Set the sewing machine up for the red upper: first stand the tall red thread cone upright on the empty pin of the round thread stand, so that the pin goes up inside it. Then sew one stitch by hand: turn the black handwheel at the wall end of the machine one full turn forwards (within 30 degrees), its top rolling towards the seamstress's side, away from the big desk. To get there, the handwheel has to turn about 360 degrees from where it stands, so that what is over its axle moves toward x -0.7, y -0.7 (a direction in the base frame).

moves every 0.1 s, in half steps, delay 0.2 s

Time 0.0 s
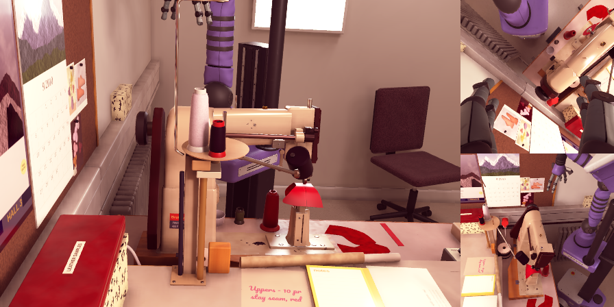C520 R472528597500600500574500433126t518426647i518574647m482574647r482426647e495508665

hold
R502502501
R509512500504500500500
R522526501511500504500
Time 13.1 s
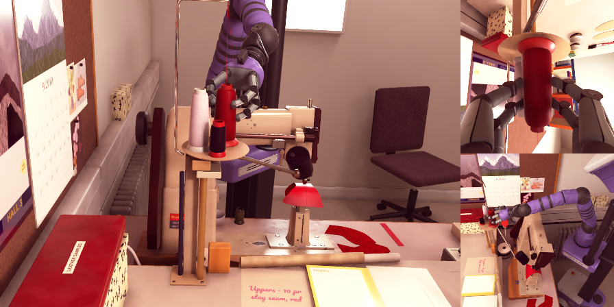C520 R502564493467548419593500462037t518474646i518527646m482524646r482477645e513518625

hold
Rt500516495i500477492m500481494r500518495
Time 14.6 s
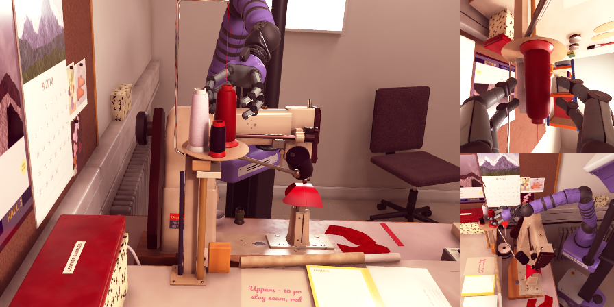C520 R505562500467548419592499462061t518462647i518538646m482538646r482462646e511515633

R467490566515520481500t500497500i500503500m500503500r500497500
R450500552519524479500t500492500i500508500m500509500r500492500
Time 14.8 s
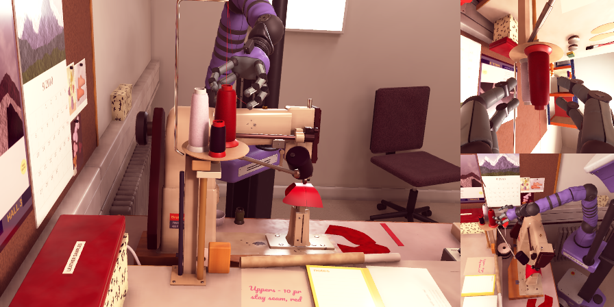C520 R506559509466551421591498459061t518461647i518539646m482538646r482461646e508512639

R446504543520524477500t500487500i500513500m500514500r500487500
R446506538520524477500t500484500i500517500m500517500r500483500
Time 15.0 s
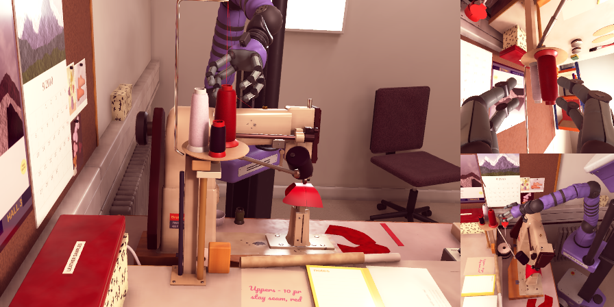C520 R501558515464558427587493452064t518460647i518540646m482540646r482460646e505511642

R446506538520524477500t500485500i500516500m500515500r500484500
R446506534519524479500
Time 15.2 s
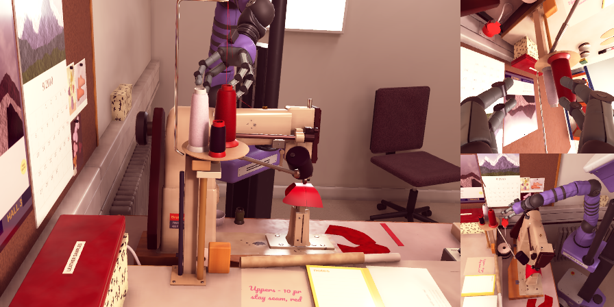C520 R493560522463569438580489440086t518449647i518551647m482551647r482449646e503511643

R445506531517524478500i500505500r500495500
R446508534518524476500
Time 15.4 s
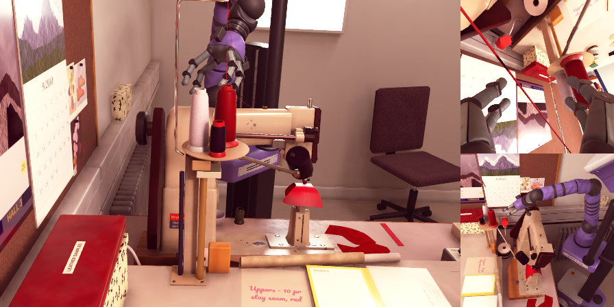C520 R487560526464576446573487433103t518440647i518560647m482559647r482440646e502511642

R444506537520524477500
R437508533519524479500
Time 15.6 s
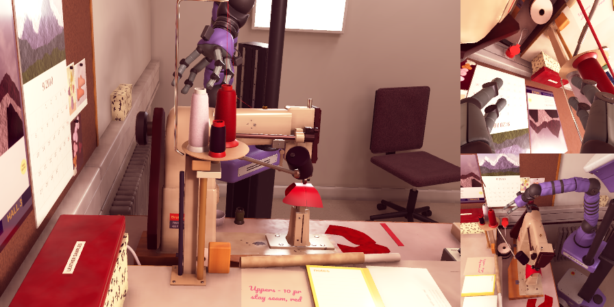C520 R483561528466581452567486427106t518439647i518561647m482560647r482439646e501511641

R436508532519524479500
R438506536519524479500
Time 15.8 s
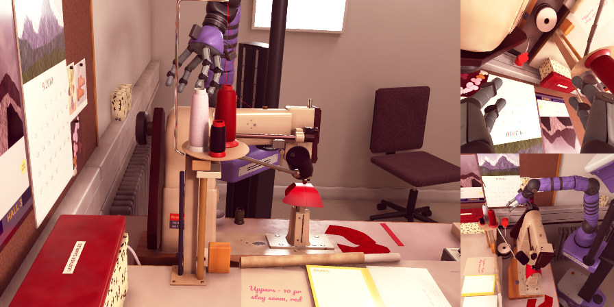C520 R477562533469587462559486421106t518439647i518561647m482560647r482439646e499511639

R438508536519524479500e490510469
R441510535520524477500
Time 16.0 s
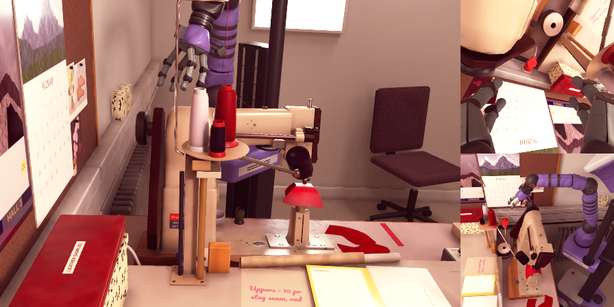C520 R468563538475593473548488413106t518439647i518561647m482560647r482439646e498512636

R442508534518524476500
R439508534517524478500
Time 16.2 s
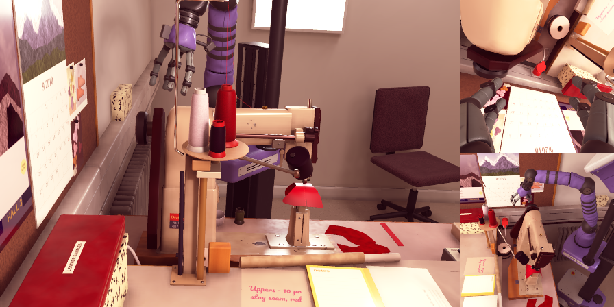C520 R462565542481597482539491408106t518439647i518561647m482560647r482439646e496514632

R441510535519524479500
R442512536519524479500
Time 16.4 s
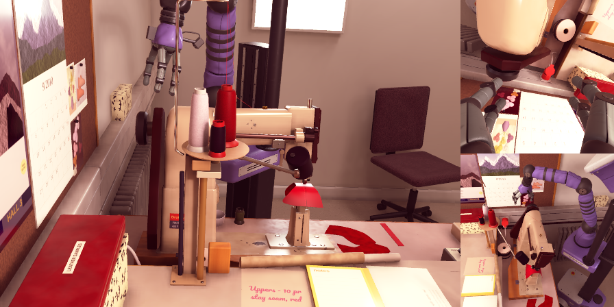C520 R455566546489599490530494405106t518439647i518561647m482560647r482439646e493515628

R444516537519524479500
R445524536522524478500
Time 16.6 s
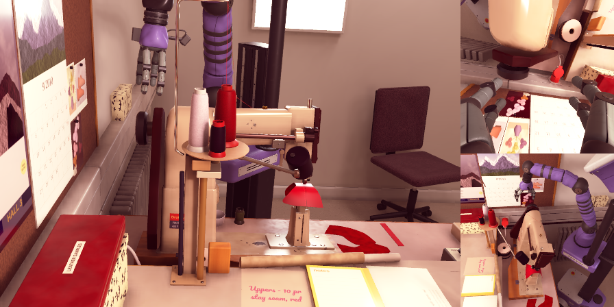C520 R451566549494600496523498403106t518439647i518561647m482560647r482439646e489517624

R453538531523522481500
R468562523524516486500
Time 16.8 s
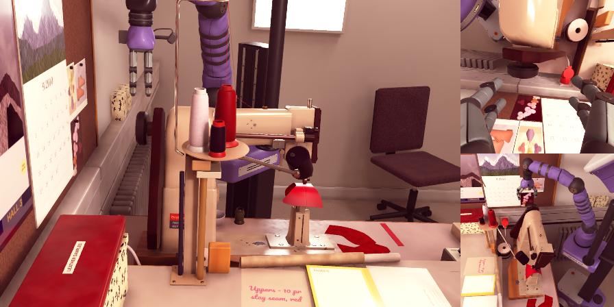C520 R445568553503600504514503401106t518439647i518561647m482560647r482439646e485520619

R487580515525510493500
R502580508524504498500
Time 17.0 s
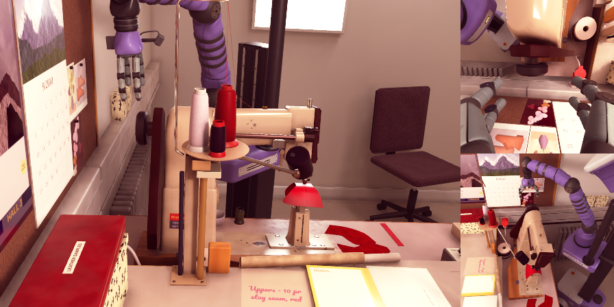C520 R440574556510599512506511401106t518439647i518561647m482560647r482439646e481523615

R509572505523500499500e508526461
R509556505522500501500e508526461
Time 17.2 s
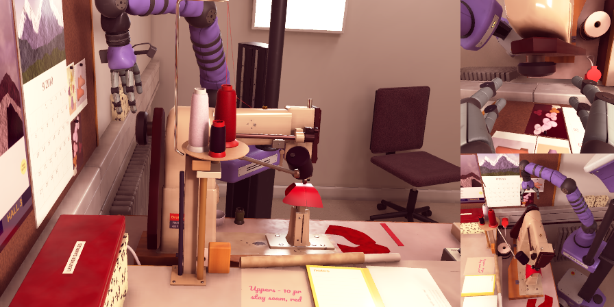C520 R439583558513597521504521402106t518439647i518561647m482560647r482439646e480526611

R506542506520500502500e503526467
R504534505520500502500
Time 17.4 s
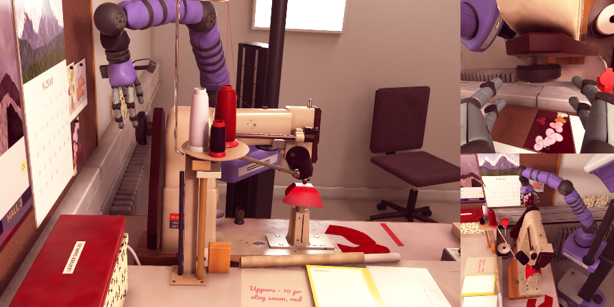C520 R440591559513594531504531405106t518439647i518561647m482560647r482439646e481529606

R504528505518500501500
R504524505516500500500
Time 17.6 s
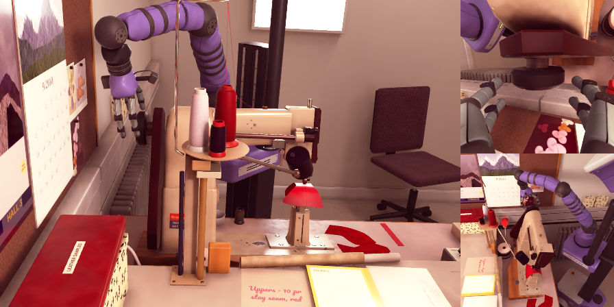C520 R441595560513592537504536407106t518439647i518561647m482560647r482439646e482532603

R501518505513500501500
R501510503
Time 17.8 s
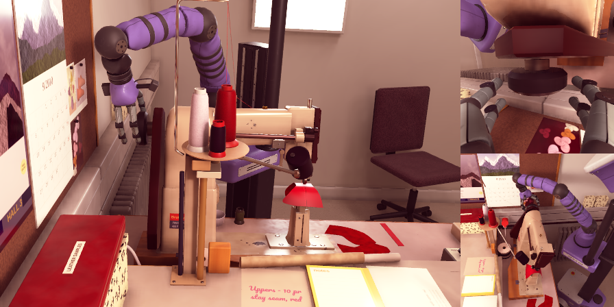C520 R441597560512590543504543410106t518439647i518561647m482560647r482439646e481535600

hold
hold
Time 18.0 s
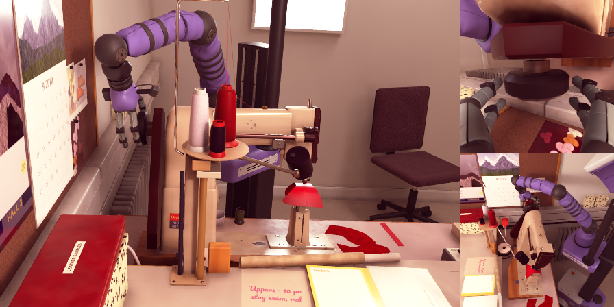C520 R441599561512588547503547412106t518439647i518561647m482560647r482439646e481536599

R500500500
Rt500504500i500498500m500497500r500503500
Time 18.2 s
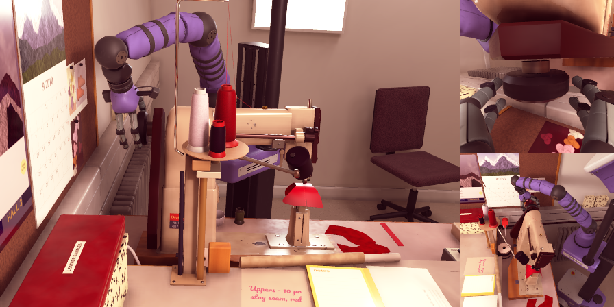C520 R441599561512588547503547412106t518439647i518561647m482560647r482439646e481536599

R501500498t500509500i500492500m500491500r500509500
Rt500512500i500488500m500488500r500513500
Ri500488500m500488500r500513500
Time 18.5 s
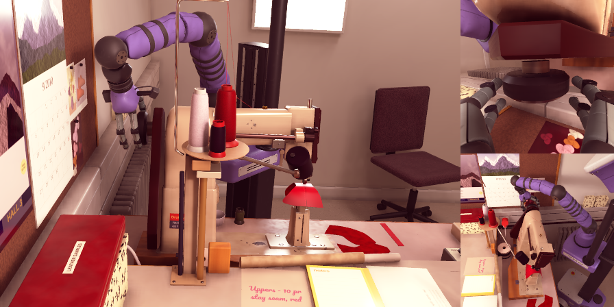C520 R441599561512588547503547412100t518443647i518559647m482557647r482442646e481536599

Rt500495500i500488500m500488500r500513500
Ri500501500m500488500r500513500
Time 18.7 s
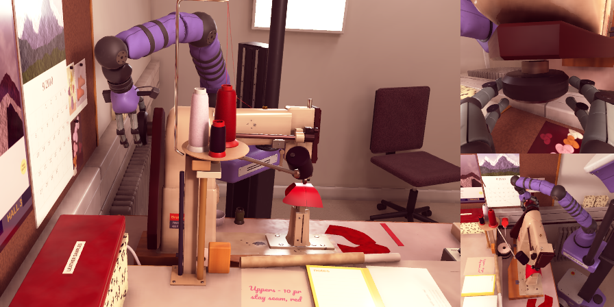C520 R442599561512588547503547412090t518446647i518552647m482549647r482451646e481536599

R500500500498500499500t500504500i500492500m500493500r500507500
Rt500521500i500473498m500477497r500523497
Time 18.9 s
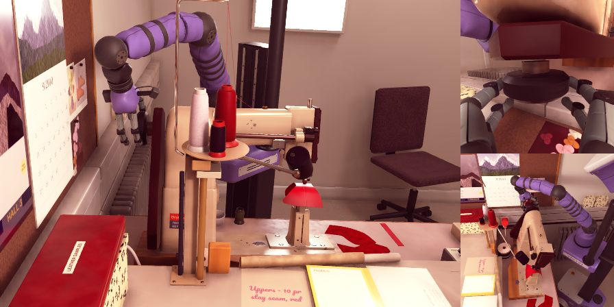C520 R442599560512588547503547412091t518443647i518551647m482544647r482456646e481536599

R501498503496500500500t500534497i500455490m500463489r500537489
R501498503484500500500t500535496i500449487m500462486r500538486
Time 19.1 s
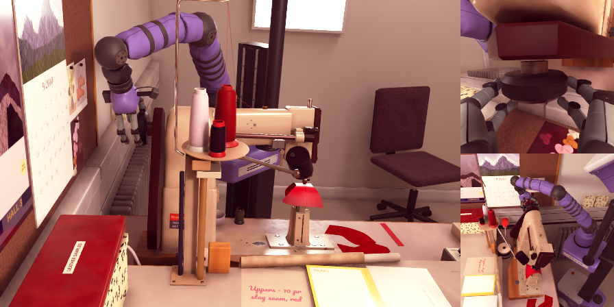C520 R442600560512588546504546411090t518444647i518550647m482539646r482462646e481536599

R500496504470500499500t500539494i500442480m500469485r500531485
R501496507455500498500t500544491i500442481m500485494r500515494
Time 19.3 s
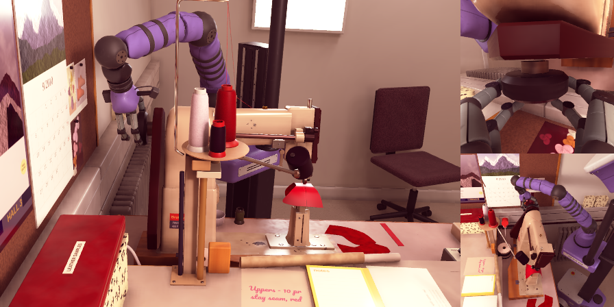C520 R442600561512589544504544410087t518446647i518549647m482515641r482486641e482533602

R501496507444500498500t500542493i500444483m500491498r500509498
R500496509438500499500t500540493i500447484m500493498r500507498
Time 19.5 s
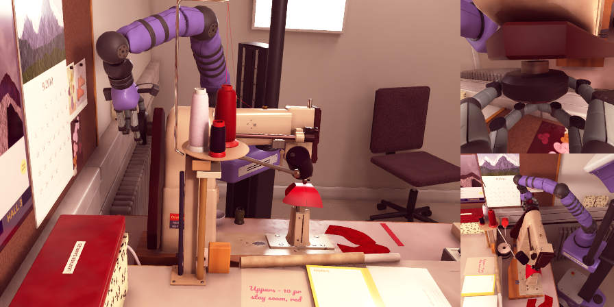C520 R442600561513594532504532405086t518446646i518549646m482506637r482495637e483527609

R501498507439500498500t500537494i500449486m500494498r500505498
R500500509437500497500t500535495i500451488m500496498r500503498
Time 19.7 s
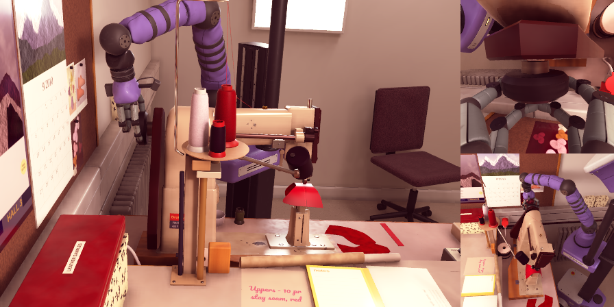C520 R442599561514599510504509401086t519447646i518549646m482506639r482495639e484519621

R501500507436498498500t500533496i500453489m500498499r500502499
R501502507436498498500t500532496i500455490m500499500r500501500
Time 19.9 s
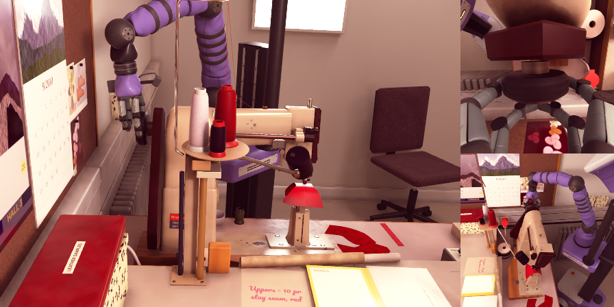C520 R442599561515598487504486401086t519447646i518549646m482506639r482494639e484514633

R502504508439500498500t500531497i500456491m500500501r500500501
R502506508440500496500i500457491
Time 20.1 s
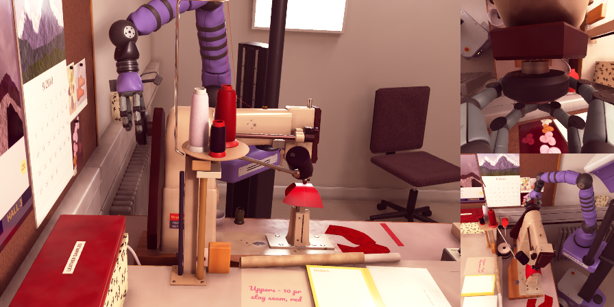C520 R442599561516592464504463407087t519447646i518550646m482507639r482494639e485511642

R503506506439498498500t500530497
R503508506439498498500i500457492m500500499r500500499
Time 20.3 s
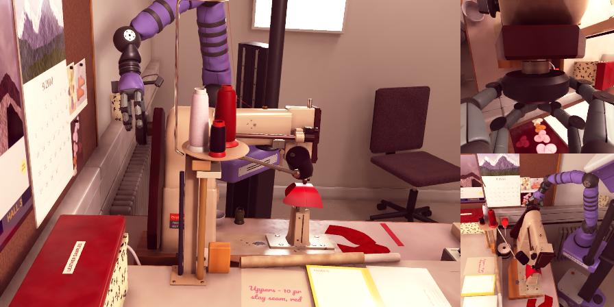C520 R442599561517581443503442418087t518447646i518550646m482507640r482493640e485510648

R504510505437498497500t500528498i500458493m500501500r500499500
R502510504437498497500t500527498
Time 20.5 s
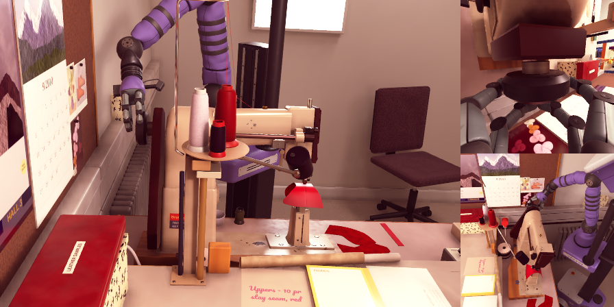C520 R442600561518561423502421438087t518448646i518551646m482507640r482493640e483510649

R503510502436498498500t500527498i500456492e440530420
R503510499436500498500t500528497i500454491m500498499r500502499
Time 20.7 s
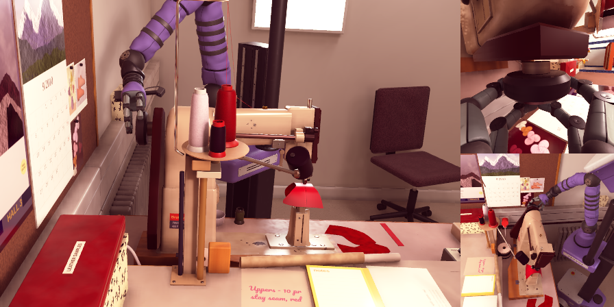C520 R441600562518541411501409458087t518449646i518552646m482508640r482492640e478512644

R503510499439500498500
R503508499448498498500
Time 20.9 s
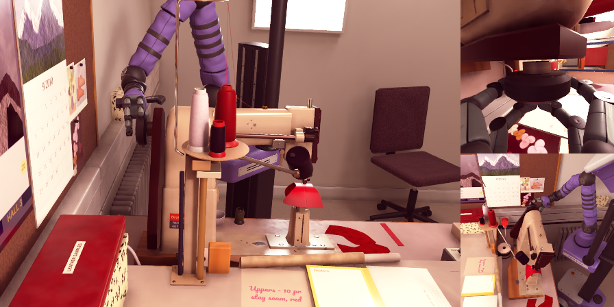C520 R442600562518525405500403475087t518449646i518552646m482508640r482492640e471516634

R501506498461498501500t500522499i500464496
R501504498477498501500t500507500i500487500m500499500r500501500
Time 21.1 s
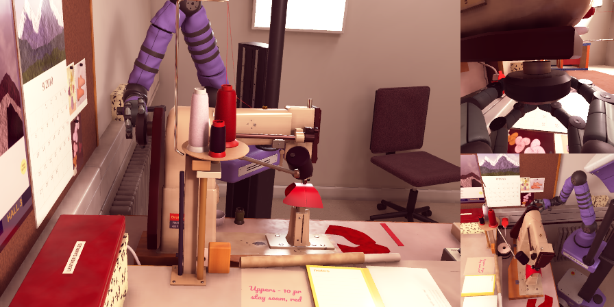C520 R441600562518504402499400496087t518449646i518552646m482507640r482493640e462523626

Rt500499500i500500501m500501500r500499500
Rt500498500i500501500m500502500r500498500
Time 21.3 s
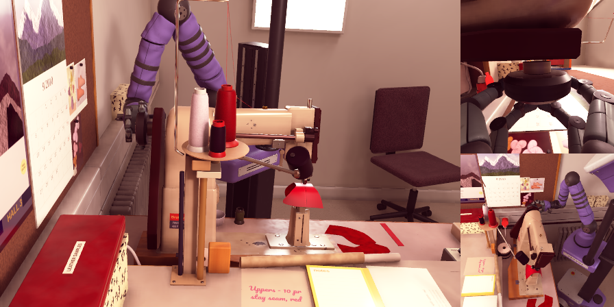C520 R441600562518492402499400508087t518449646i518553646m482507640r482493640e458527622

R503500499497500501500t500497500m500503500r500497500
Rt500497500i500501500m500503501r500497501
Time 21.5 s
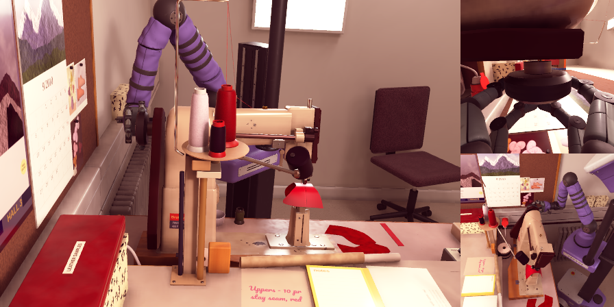C520 R441600562518491402499400509091t518448646i518555647m482508640r482492640e457527621

Rt500495500i500504500m500509502r500491502
Rt500492500i500510500m500524505r500476505
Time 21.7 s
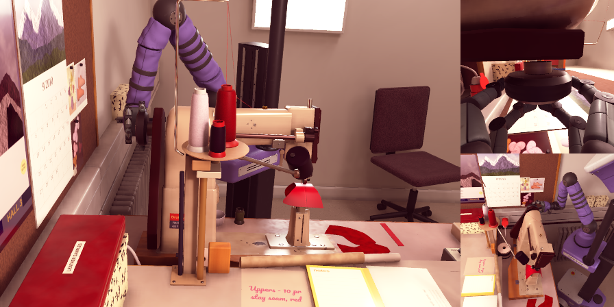C520 R442600562518490402499401510094t518446646i518556646m482510640r482490640e457528621

R500498500503498499500t500487500i500515500m500536506r500464506
R500496500520498502500t500489501i500513500m500540505r500459505
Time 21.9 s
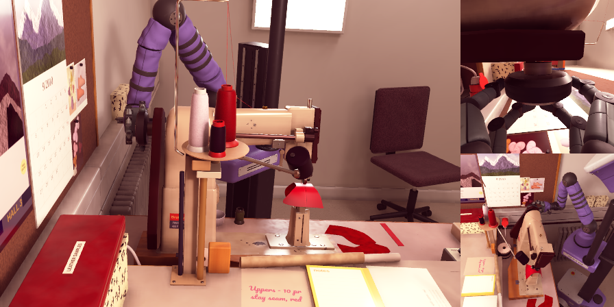C520 R442600562518490402500401510098t518443646i518558647m482514641r482486641e457528621

R500494500537498503500t500495501i500506500m500530502r500470502
R503490502558498503500t500501500i500499500
